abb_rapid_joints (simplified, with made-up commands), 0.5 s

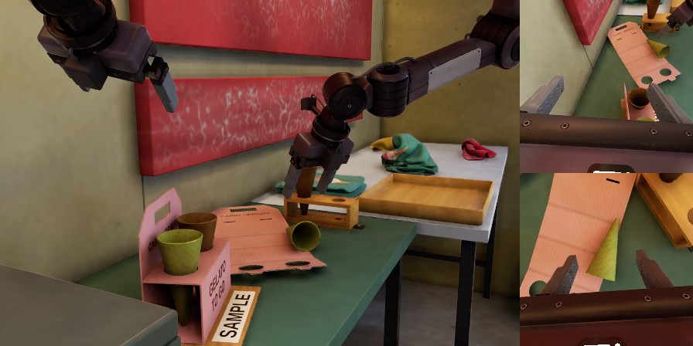R joints 15 15 -67 82 24 -69 -115, 446 -29 116, 45 -13 -88, -36 -93 -4, 76. L joints 33 84 -65 89 -21 42 -150, 483 368 320, 42 -73 -54, -90 -36 -23, 110. Torso joints 931. Base. Camera -16 790 334, 56 -80 -19, -82 -57 -1
T_ROB_R: MoveAbsJ [14.8,14.5,-66.7,82.1,24.4,-69.4,-114.6], v10, fine, tool0;
T_ROB_R: g_MoveTo 76.3;
T_ROB_L: MoveAbsJ [32.8,84.3,-64.7,88.6,-20.7,42.3,-149.8], v10, fine, tool0;
T_ROB_L: g_MoveTo 110.0;
Set_torso [930.5];
Set_base [0.0,0.0,0.0];

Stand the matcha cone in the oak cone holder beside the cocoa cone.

T_ROB_R: MoveAbsJ [16.2,-0.2,-69.7,64.3,33.0,-76.0,-102.8], v150, fine, tool0;
T_ROB_L: MoveAbsJ [32.8,84.4,-64.7,88.9,-20.6,42.1,-149.7], v10, fine, tool0;
